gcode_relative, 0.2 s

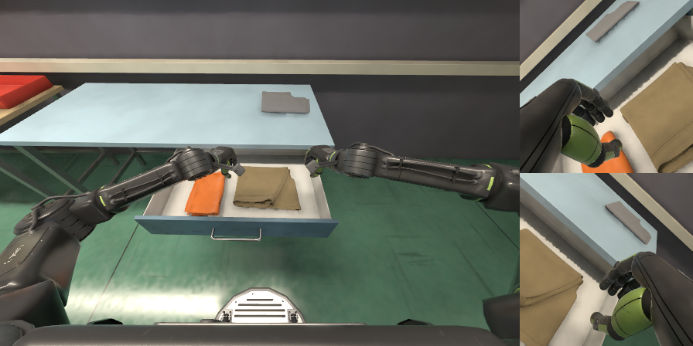R 519 -180 924, 20 9 -98, 96 17 21, 33, tips 15 23 124, 21 71 125, 4 71 125, -13 71 121, -28 73 109. L 524 105 913, 21 -7 -98, -95 21 -22, 33, tips 15 -23 124, 21 -70 125, 4 -71 125, -12 -71 121, -27 -73 109. Base. Head 0 49. Camera 101 0 1378, 66 0 -75, 0 -100 0

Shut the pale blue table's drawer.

T1 G91 G1 X-16.6 Y-14.8 Z7.4 A-0.2 B-0.3 C0.2 S33.2
T2 G91 G1 X-17.8 Y2.9 Z6.2 A0.4 B-1.0 C0.4 S32.8
